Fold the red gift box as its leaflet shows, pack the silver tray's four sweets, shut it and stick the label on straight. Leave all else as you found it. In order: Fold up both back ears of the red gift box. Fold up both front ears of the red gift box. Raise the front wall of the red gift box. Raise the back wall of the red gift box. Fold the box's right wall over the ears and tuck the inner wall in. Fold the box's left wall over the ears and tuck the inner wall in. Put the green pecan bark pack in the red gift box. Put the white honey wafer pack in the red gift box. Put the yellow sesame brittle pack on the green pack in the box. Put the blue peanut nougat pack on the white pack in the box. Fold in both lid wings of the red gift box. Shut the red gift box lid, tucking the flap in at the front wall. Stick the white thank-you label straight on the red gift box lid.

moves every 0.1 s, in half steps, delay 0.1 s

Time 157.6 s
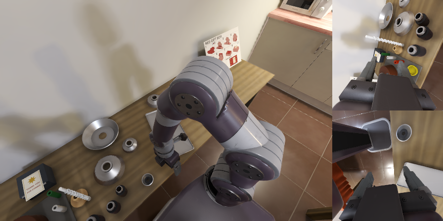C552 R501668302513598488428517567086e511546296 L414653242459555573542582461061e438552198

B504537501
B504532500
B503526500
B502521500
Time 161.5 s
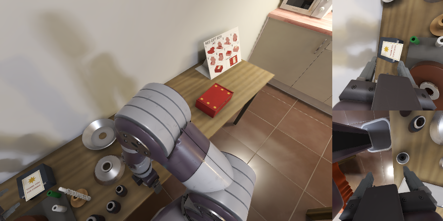C552 R485668289513599488428517567086e497546284 L349671276479571567547568443061e399577222

L501578538512500510500
L496560536
L494540532
L496518518
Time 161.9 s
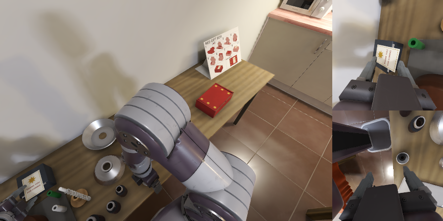C552 R485668289513598488428517567086e497546284 L348686284475565572543574448061e396591227

L500506506500500502500
hold
hold
R502498500500500500460 L502498500500500500460
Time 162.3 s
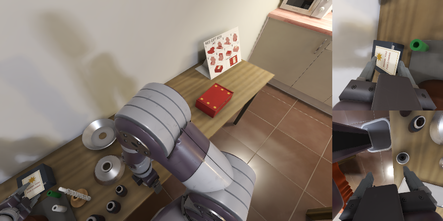C552 R485668289513599488428517567086e497546284 L348688285475565572542574448061e396592227

R502498500500500500460 L502498500500500500460
R502500500500500500460 L502498500500500500460
R502500500500500500464 L496490508502500502471
L500502506
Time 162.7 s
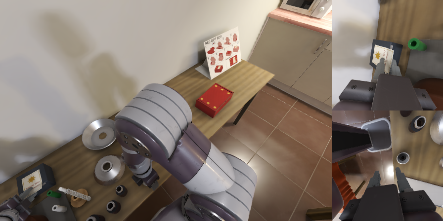C552 R486668288513598488428517567017e497546284 L348687285475565572543574448006e396592227

hold
hold
hold
L504500500
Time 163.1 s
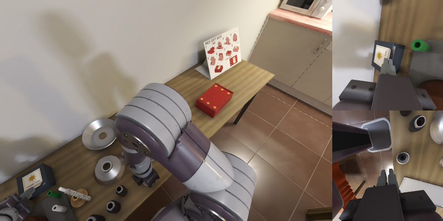C552 R486668289513598488428517567009e497546284 L347686285475564572541575448000e396592227

L504470500
L508432498
L522398478500498498500
L539392453498498496500
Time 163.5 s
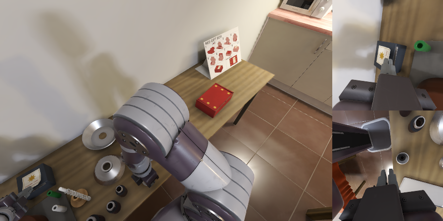C552 R485668289513598488428518567009e497546284 L348678285475565572542574448000e399581225

L561410425496498492500
L579438405494498490500
L591454397496498490500
L599462399496500492500
